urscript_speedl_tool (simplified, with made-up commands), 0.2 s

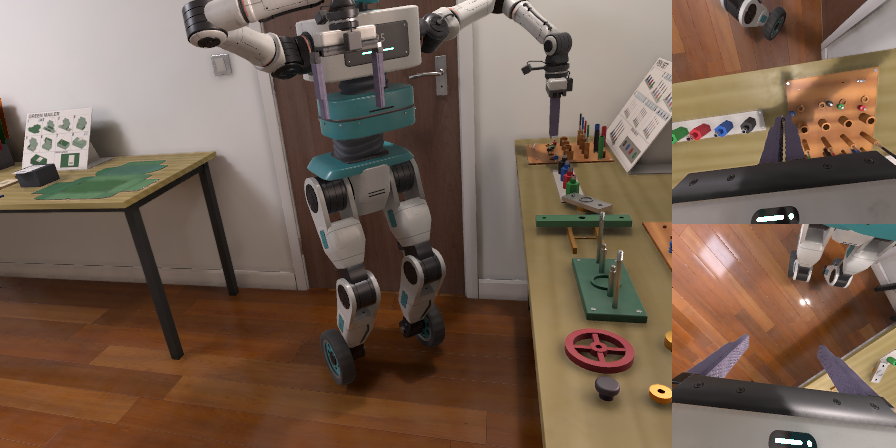R 14 188 1109, 0 100 0, 91 0 42, 128. L 635 412 1521, 0 100 0, 29 0 96, 5. Base. Camera 1264, -5 39 92, 99 13 0

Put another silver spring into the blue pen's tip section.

right: speedl(in_tool([0.000, 0.000, 0.000, 0.00, 0.00, 0.00]), a=5)
right: rq_move(0)
left: speedl(in_tool([-0.044, -0.228, -0.022, 0.00, 0.00, 0.00]), a=5)
left: rq_move(254)
set_base([0.000, 0.000, 0.00])
